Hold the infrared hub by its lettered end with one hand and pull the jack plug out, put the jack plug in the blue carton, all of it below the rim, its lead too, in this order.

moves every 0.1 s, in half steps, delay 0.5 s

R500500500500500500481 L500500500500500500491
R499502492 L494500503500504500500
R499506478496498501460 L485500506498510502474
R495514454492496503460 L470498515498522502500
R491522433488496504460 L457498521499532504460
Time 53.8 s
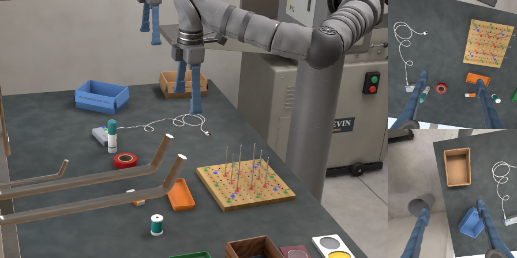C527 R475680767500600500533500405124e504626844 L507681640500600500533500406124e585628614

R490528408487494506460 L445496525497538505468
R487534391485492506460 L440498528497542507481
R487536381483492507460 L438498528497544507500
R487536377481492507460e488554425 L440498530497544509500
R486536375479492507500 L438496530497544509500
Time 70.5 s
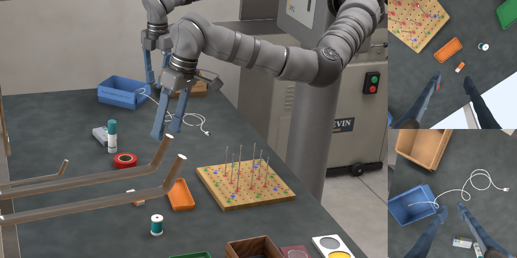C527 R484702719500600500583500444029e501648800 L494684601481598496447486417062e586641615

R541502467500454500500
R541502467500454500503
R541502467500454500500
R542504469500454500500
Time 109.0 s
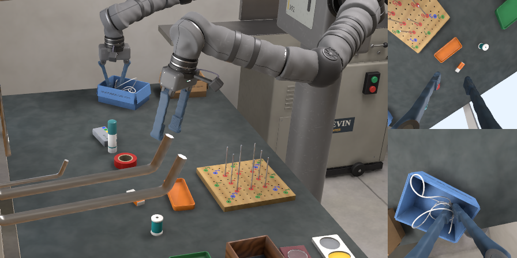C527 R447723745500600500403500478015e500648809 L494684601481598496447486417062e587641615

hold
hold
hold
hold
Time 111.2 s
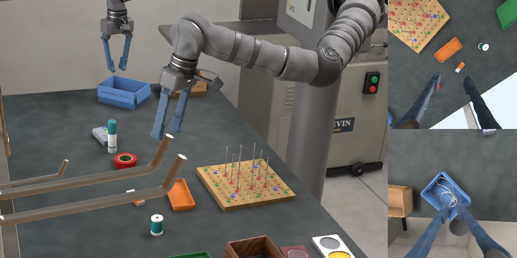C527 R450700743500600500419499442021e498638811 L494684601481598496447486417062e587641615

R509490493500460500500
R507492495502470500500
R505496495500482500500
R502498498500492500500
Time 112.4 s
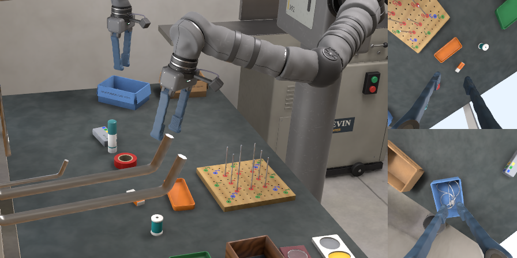C527 R453696740500600500460500408024e498639810 L494684601481598496447486417062e587641615

R488446516500500500540
R493468509500500500532
R497486505
hold
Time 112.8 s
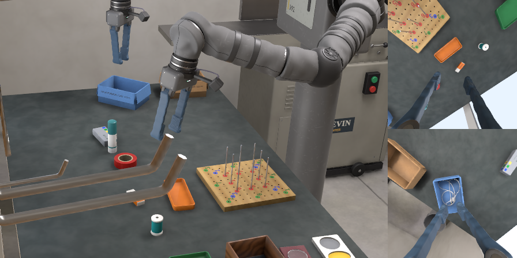C527 R452690742500600500460500408025e498636811 L494684601481598496447486417062e587641615

hold
hold
hold
hold
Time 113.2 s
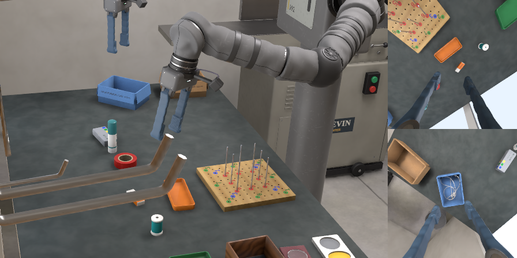C527 R450681744500600499460499408073e497630812 L494684601481598496447486417062e587641615

hold
hold
hold
hold
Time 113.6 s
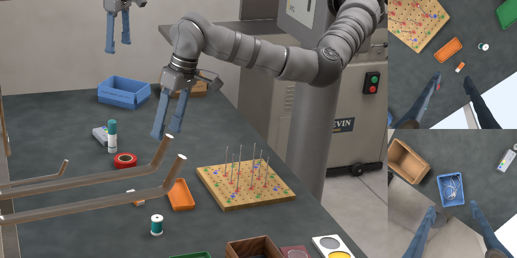C527 R450681745500600499460499408090e497630813 L494684601481598496447486417062e587641615

hold
hold
hold
hold
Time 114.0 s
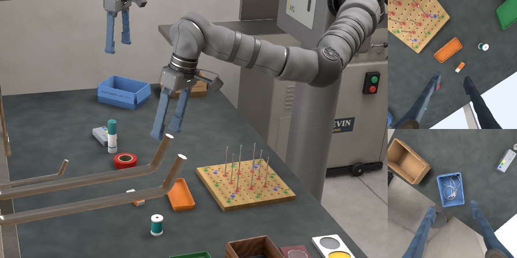C527 R450681745500600500460499408090e497630812 L494684601481598496447486417062e587641615

done
